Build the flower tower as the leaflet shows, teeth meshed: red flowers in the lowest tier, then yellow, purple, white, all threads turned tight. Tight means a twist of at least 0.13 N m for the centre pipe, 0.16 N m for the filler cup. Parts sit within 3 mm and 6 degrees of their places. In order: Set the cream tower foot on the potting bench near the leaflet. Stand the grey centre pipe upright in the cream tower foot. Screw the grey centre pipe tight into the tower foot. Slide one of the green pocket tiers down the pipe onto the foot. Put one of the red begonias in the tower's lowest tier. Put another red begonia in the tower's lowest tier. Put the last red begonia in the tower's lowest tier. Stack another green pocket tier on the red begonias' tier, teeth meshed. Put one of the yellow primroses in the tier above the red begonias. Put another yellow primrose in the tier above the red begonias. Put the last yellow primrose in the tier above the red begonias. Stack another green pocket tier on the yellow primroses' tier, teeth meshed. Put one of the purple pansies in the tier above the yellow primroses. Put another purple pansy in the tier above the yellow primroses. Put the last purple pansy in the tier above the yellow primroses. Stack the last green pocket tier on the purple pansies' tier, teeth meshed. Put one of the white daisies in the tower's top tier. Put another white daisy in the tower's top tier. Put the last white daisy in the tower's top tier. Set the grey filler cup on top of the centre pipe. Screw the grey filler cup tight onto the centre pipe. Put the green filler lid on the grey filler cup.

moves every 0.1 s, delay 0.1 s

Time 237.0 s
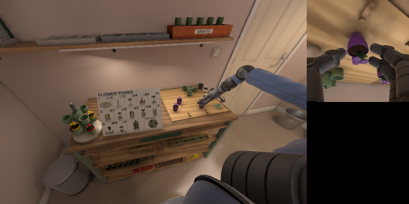C539 R605645426464588529423489437049t500464676i515535678m485535678e682569302 E475539

Rt500504500i500496500m500496500
Ri500495500m500495500
Rt500504500i500495500m500495500
Rt500501500i500499500m500499500
Rt500503499i500498499m500498499
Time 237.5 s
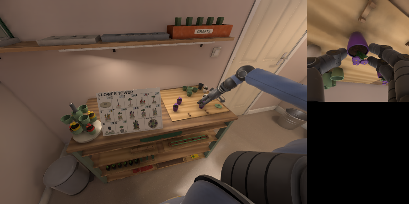C539 R605645426464588529423489437041t500467676i515531678m485531678e682569302 E475539

Rt500506499i500495499m500496499
Rt500508498i500493498m500495499
hold
Rt500507498i500491498m500496499
hold
Rt500507499
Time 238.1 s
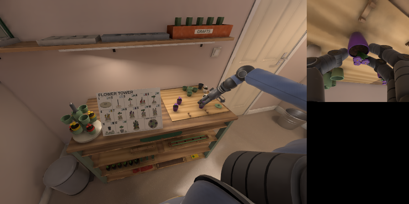C539 R605645426464588529423489437035t500470676i515531678m485525677e682569302 E475539

R499496499
R498486498i500490498m500499500e500502499
R493476495e499503502
R479474489499500499500t500506498i500492498e498499506
R464476482498500498500t500505499m500501501
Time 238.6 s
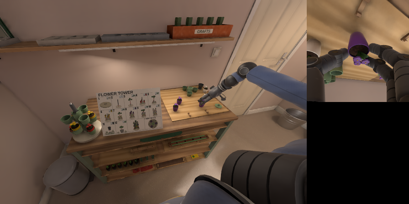C539 R600637424464589529423489437034t500470676i515531678m485523676e681570303 E475539

R456479479498500498500t500504499i500493499m500502501
R455480479498500498500t500503499
R455480478498500499500i500494499m500502500
R455479478498500499500t500502499
R455479478498500499500
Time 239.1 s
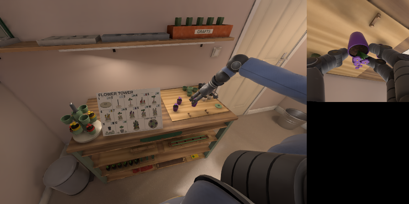C539 R576627412468591527422490438036t500469676i515531679m485526677e678561313 E475539

R455479478497500499500t500504499i500493498
R455480478497499499500t500506499i500492498m500499500
R454480478498499499500t500507499m500498500
R454480478498500499500i500492498
R455479478497500499500e480472530
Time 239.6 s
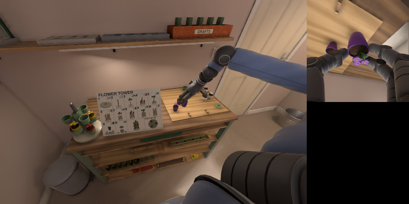C539 R551616400470592524421491439035t500470677i515530678m485525677e670549329 E475539

R454479478497500499500t500505499i500493499e477466531
R451477476498500499500t500503499i500494499m500501500e472463533
R452480477498500498500t500502499i500495499m500502500
R454484479i500495499m500503501
R453486480498500500500t500502500
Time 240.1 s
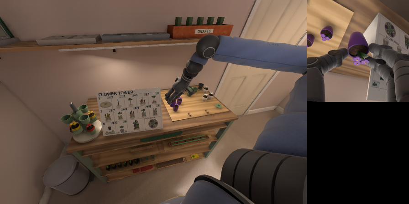C539 R529607389473594521421491440037t500469677i515531679m485525677e658532345 E475539

R453489480498500500500t500503499i500494498m500501500e463470529
R451491481499500500500t500504499m500499500e459468528
R451492481t500505499
R450495482500501500500i500494499
R450497483t500505499e449477527
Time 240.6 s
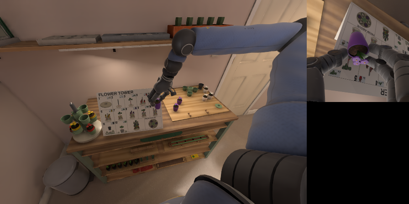C539 R503603379475595520420491441037t500469677i515530678m485526678e634513362 E475539

R448498483e448478524
R449498483500501501500t500504499i500494499e447481521
R450498484t500503499i500495499e447483518
R449497485500501501500m500501500
R449497486t500502499
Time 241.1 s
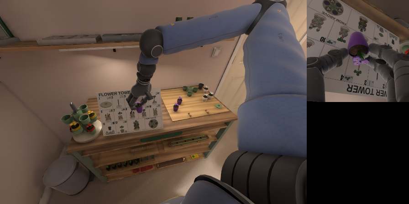C539 R475603370476595520419492442037t500469677i515531679m485526678e600499376 E475539

R449496487500501500500e444489511
R449495487500501500500i500494499e444487507
R448494488500501501500t500505499m500499499e446490505
R448494490500501501500t500506499i500493499e448493503
R448493490501501501500m500498500e448494501
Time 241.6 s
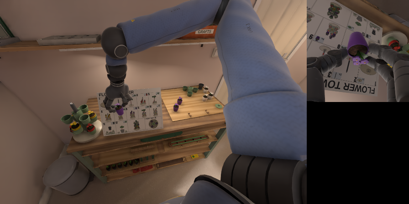C539 R446601364477595521417492445037t500469676i515530679m485526677e567490381 E475539

R448492491501501501500i500493498m500499500e449495498
R448492491501501501500t500504499e450496496
R448493491501502501500t500503499i500494498m500501500e451497495
R449494492502502502500t500502500i500495499e453498494
R450498492506501505500m500502501e455500493
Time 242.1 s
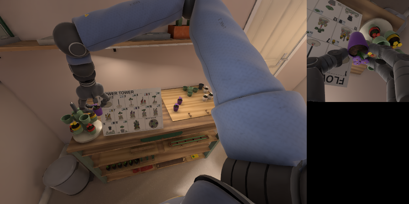C539 R415598359477595523415492447036t500469677i515530679m485525677e531486378 E475539

R452501491509501507500t500503499e458502492
R463502492508501507500m500501500e468503493
R476501495506501506500e481502496
R490500498504500504500
R498499498i500494498
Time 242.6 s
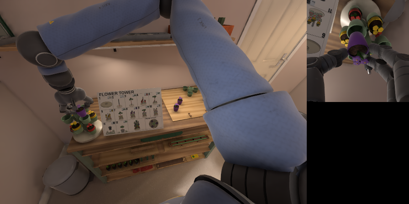C539 R398599357469589534415490448037t500469677i515530679m485527677e515485374 E475539

R500499499t500505499m500499500
Ri500493498
Rt500506499m500498500
hold
R500499498t500505499i500494499
R500500498t500504499m500501500
Rt500503499i500495499
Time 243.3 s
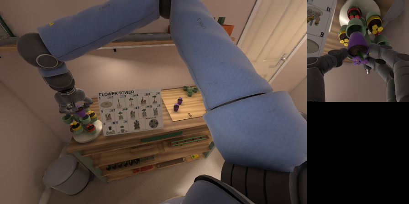C539 R398599357468588534416490447036t500469677i515530678m485525677e515485374 E475539

Rt500502499i500495499m500502500
hold
hold
R500504499t500505499i500494499m500499500
R500510499
R500516499501500501500i500493499
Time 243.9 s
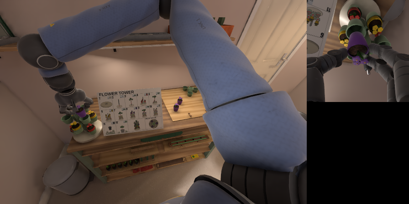C539 R398600357468588534416490447037t500469677i515530679m485527677e514486374 E475539

R500520499502500502500i500493498
R500519498i500494498
R500515498t500504499
R500509499t500503499i500495499m500501500e499506503
R500506498i500496499
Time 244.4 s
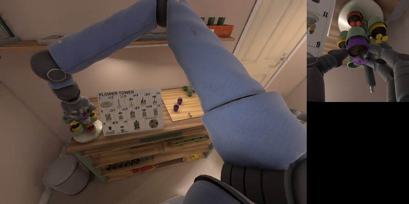C539 R398610357466587535416489447036t500469677i515530678m485526677e512492377 E475539

Rt500501500i500499500m500501500
Rt500499500i500501500
Rt500498500i500502500m500502500
R500499499t500497500i500503500m500503500
Rt500496500i500504500m500505500
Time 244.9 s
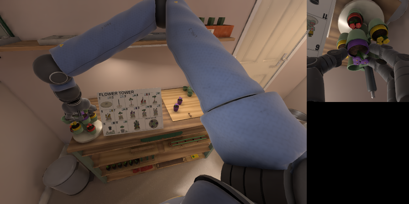C539 R398612357466587535416489447040t500467677i515532679m485527677e511493377 E475539

Rt500496500i500504500m500507501
hold
Rm500504500
Ri500500499
hold
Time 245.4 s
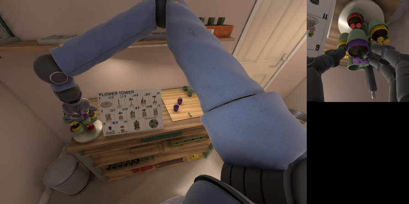C539 R398612357466587535416489447050t500463677i515536678m485535678e511493377 E475539

Rm500501500
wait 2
R499492499t500499500i500501500m500502500
R500484498
R505475497499501500500t500499500
R512470497497502500500e521485498
R524468497495505500500
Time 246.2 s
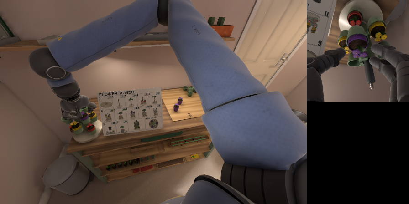C539 R399605357466587535415488448052t500462677i515537678m485537678e514490376 E475539

R535472496492507499500
R543480497491507499500
R546488499492507498500e548498507
R548497502493507498500e546501505
R549504503494506498500e547507507
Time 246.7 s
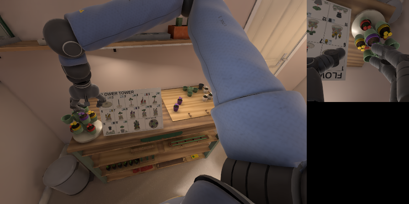C539 R421593356471592526410483461053t500462677i515537678m485537678e541484378 E475539

R551508505495506497500e548512508
R550509506495506497500e547513506
R551510505495506497500e549513504
R551509505495506497500e551514502
R550509506495506498500e552516500
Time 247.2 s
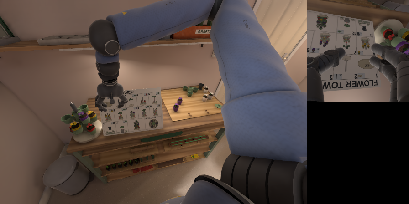C539 R450597359477595521405482473053t500462677i515537678m485537678e569489380 E475539

R550509506496506498500e553517498
R550508507496506497500e552518496
R549508509495505497500e551509488
R549507510495506497500e551502483
R549506510496506497500e550508484
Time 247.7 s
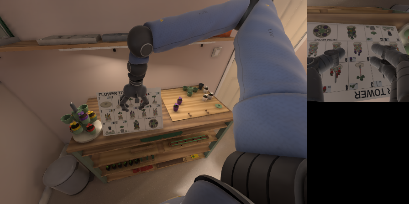C539 R478603364482597514402484485053t500462677i515537678m485537678e598495375 E475539

R549507511496506497500e550517485
R550507513496506497500e549522484
R550506514496507496500e546520483
R548506514496507496500e542509478
R547506514497506496500e540510478
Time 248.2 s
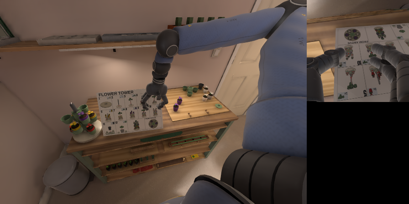C539 R503607371487599509401487497053t500462677i515537678m485537678e619503368 E475539

R547505515497506496500e538517480
R545507517497506496500e534521483
R542510520497506497500e529522485
R537513524497505497500
R531516528498505496500
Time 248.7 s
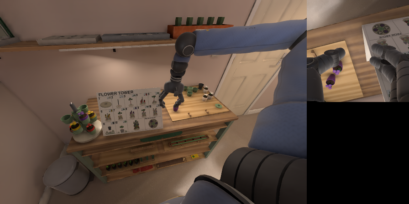C539 R530612382492600502401492510053t500462677i515537678m485537678e642514356 E475539

R525519531499505496500
R520521535500504497500e501511503
R517524538500503497500e495507507
R514525540501503497500e491506510
R510524538501503497500
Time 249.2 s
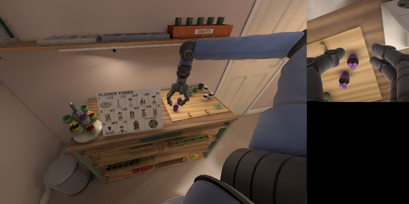C539 R543625401497600499402497518053t500462677i515537678m485537678e641519358 E475539

R508521535
R506515524502502498500
R504508514
R501502507
R499499501501500500500
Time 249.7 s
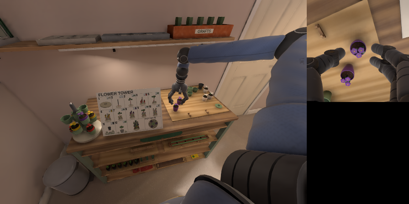C539 R547634414500600499402500521053t500462677i515537678m485537678e637521362 E475539

hold
hold
hold
hold
R500503499
R500508499t500502500i500498500m500498500
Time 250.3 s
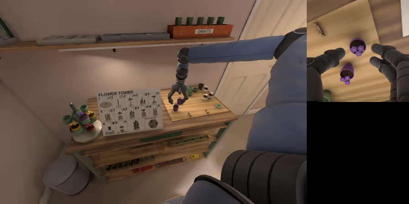C539 R547634415500600500402500521053t500462677i515537678m485537678e637521362 E475539

R500515499t500503499
R500518499t500501500e497507504
R500517499t500503500i500498500m500498500e498505503
R500513499t500500501i500500501m500499500
R500508499t500499500
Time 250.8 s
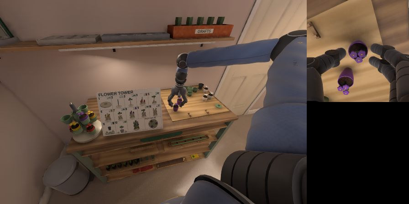C539 R547644415500600500402500521047t500465677i515535678m485535678e636524364 E475539

R500504499
hold
Ri500500499
Rt500504500i500494499m500496500
Rt500505500
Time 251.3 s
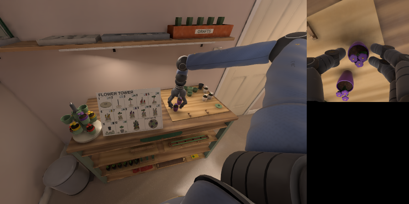C539 R547646416500600500402500521049t500463677i515535678m485535678e636525364 E475539

R499499499t500505500i500495500m500496500
Rt500505500i500495500m500496500
Rt500505500i500495500m500496500
Rt500499500i500501500m500496500
Rt500501500i500499500m500500501
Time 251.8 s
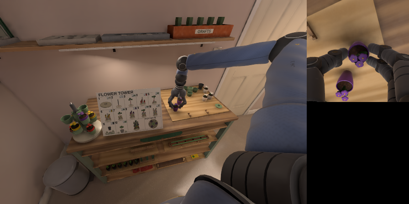C539 R547646416500600500402500521038t500469677i515529678m485529678e636525364 E475539

Rt500505499i500496499m500499500
Rt500509498i500494499m500497499
Rm500496499
Ri500493499m500495499
Ri500493498
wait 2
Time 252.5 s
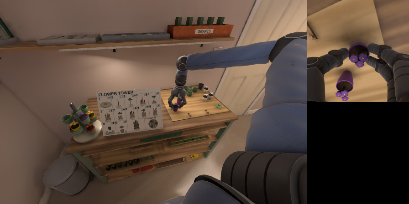C539 R547646416500600500402500521036t500470677i515529678m485528678e636525364 E475539

R499486496t500508498
R498473492
R493466480i500492498m500494498
R489466467499500500500t500509497m500493498e505489492
R487465460498500500500e505488492
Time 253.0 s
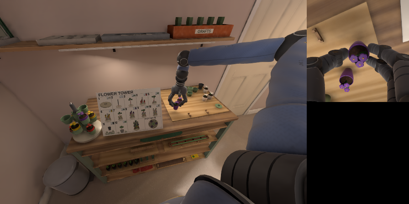C539 R545635409499600500402499521036t500470677i515529678m485528678e638523362 E475539

R486466459e504490493
R485468461498501500500e501489495
R482470462497501500500e497487498
R477472465e491485502
R471476469498500500500e485481505
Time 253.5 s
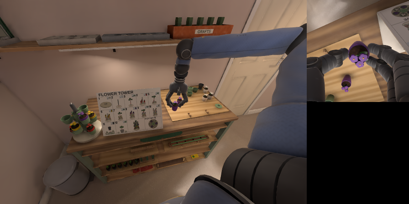C539 R535617387499600498402500522036t500470676i515529678m485528678e638513359 E475539

R466479473e477469506
R462482477e471467508
R457486480e467475513
R453489483498501501500e462480516
R450491486e458482517
